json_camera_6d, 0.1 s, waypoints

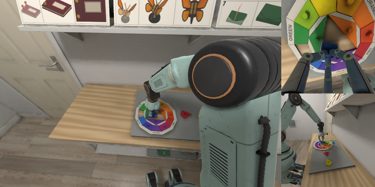R 79 130 689, 7 66 74, 65 54 -54, 7, tips 0 -9 146, 11 6 146, -11 6 147. Base. Camera 660, 0 -69 -72
{"arm": {"position": [0.079, 0.130, 0.689], "rotation": [0.758, -0.520, 0.394, 0.649, 0.538, -0.538], "gripper": 0.007, "thumb": [0.000, -0.009, 0.146], "index": [0.011, 0.006, 0.146], "middle": [-0.011, 0.006, 0.147]}, "base": [0.000, 0.000, 0.000]}

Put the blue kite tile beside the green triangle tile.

{"arm": {"position": [0.078, 0.135, 0.692], "rotation": [0.756, -0.518, 0.400, 0.651, 0.534, -0.540], "gripper": 0.000, "thumb": [0.000, 0.005, 0.137], "index": [-0.010, -0.006, 0.132], "middle": [0.010, -0.006, 0.133]}, "base": [0.000, 0.000, 0.000]}
